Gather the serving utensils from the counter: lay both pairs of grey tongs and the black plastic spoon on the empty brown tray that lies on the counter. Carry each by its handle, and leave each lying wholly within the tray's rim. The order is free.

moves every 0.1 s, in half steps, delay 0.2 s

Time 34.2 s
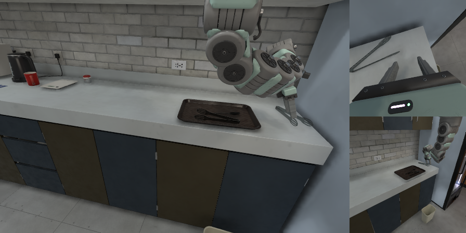C527 R648589438542590489474500403063e593527398

hold
hold
R508492511500486500521
R515482524499470499500
R524472536500454497500e511498486
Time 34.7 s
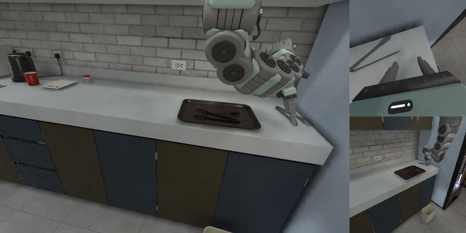C527 R647589438542590489474500403063e593527398

R528466543500444497500
R532464547501438496500
R532464547503436497500
R529464547501436499500
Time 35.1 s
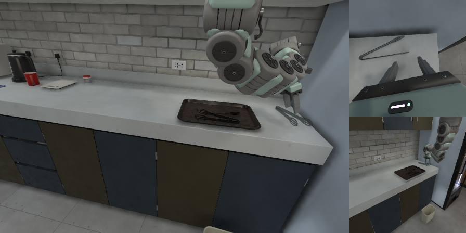C527 R652583445544590502505499400068e596526396

R531462548503436497500
R528462551503434497500
R528462545503434497500
R525462548504436499500
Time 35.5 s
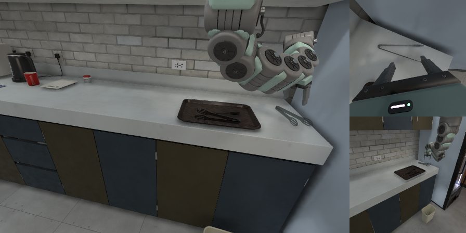C527 R659575456540589523549500413084e601522393

R527460547506436497500
R527464547504436499500
R527462544503438497500
R522462545503438497500e552442556
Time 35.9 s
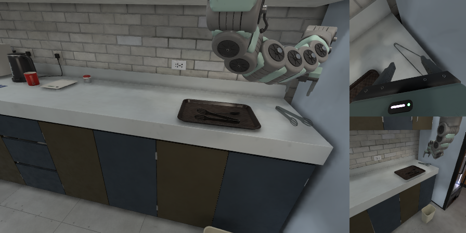C527 R665567466526588541584501446084e609516397

R521464541503442497500e562438549
R518468533503452497500
R510476521501464499500
R503490509500482500500
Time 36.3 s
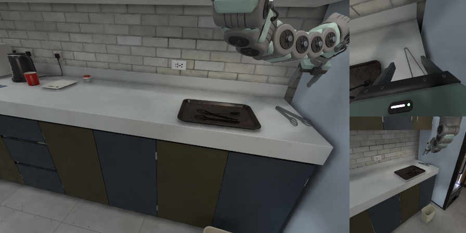C527 R670560475506586550599501488084e621504408

R503494503500494500500
hold
R500502500
hold
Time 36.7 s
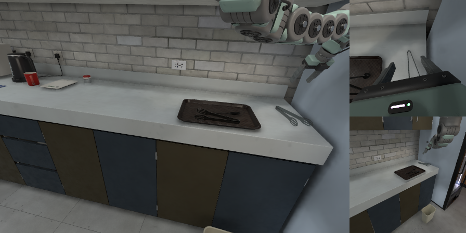C527 R672556478497586551600500505084e626494412

hold
hold
hold
hold
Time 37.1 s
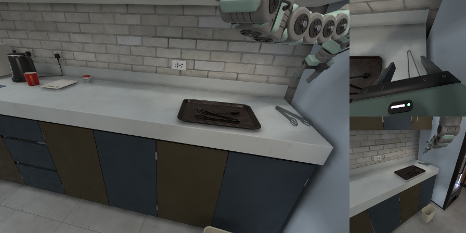C527 R672557478497586551600500505084e626494412

R500504500
R500512500e499516499
R500524500e499528499
R499536499e499538499
R500544500e499544499
R500556500e499552499
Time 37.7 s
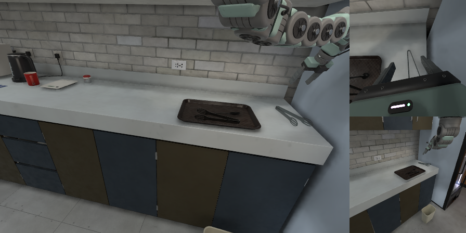C527 R672560478497586551600500505084e626498412

R500558500e499554499
R500550500e499550499
R500548500e499548499
R500546500e500548500
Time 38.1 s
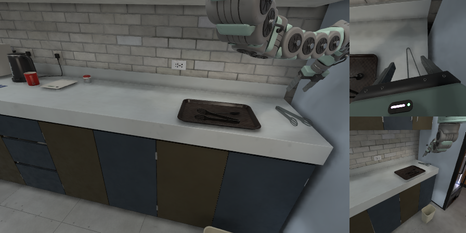C527 R672571478498586551600500505084e626508412

R500548500e499548499
R500544500e500546500
R500544500e500546500
R500546500e499546499
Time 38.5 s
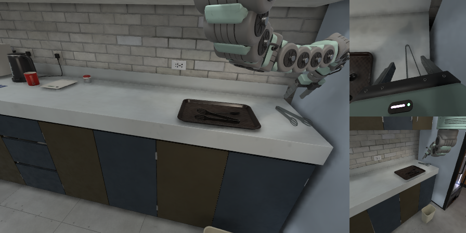C527 R672581478498586551600500505084e626518412

R500544500e500544500
R500544500e500546500
R500544500e499546499
R500540500e500542500
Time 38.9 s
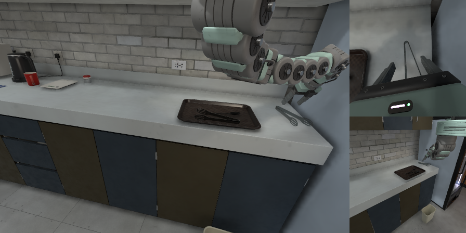C527 R672590478497586551600500505084e626528412

R501528501e500534500
R500514500e500520500
R500504500e500504500
hold
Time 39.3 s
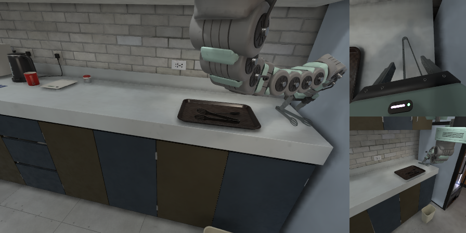C527 R672599478497586551600500505084e626537412

hold
hold
hold
R506510514503502500503
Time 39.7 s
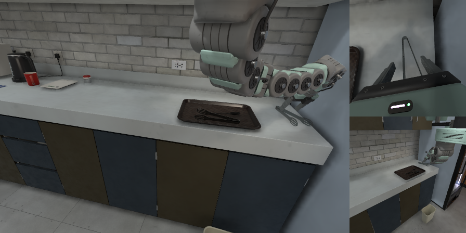C527 R672599478497586551600500505084e626537412

R511520526503504500500
R508522523503504500500
R508516514
R503520506501502499500
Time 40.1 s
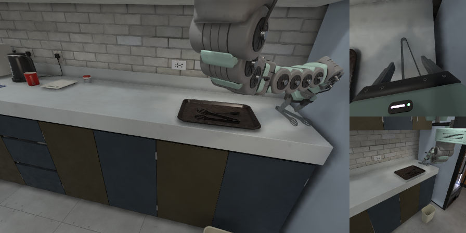C527 R673602482498585552600500503087e627535414

R501516507
R500520506500502500500
R501520504
R500512503
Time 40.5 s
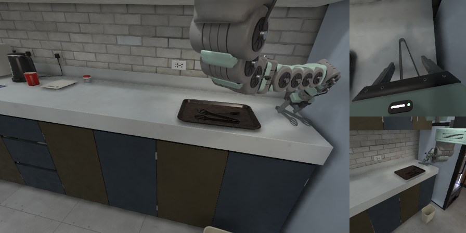C527 R673606483499585553600500502087e627535415

hold
hold
hold
hold
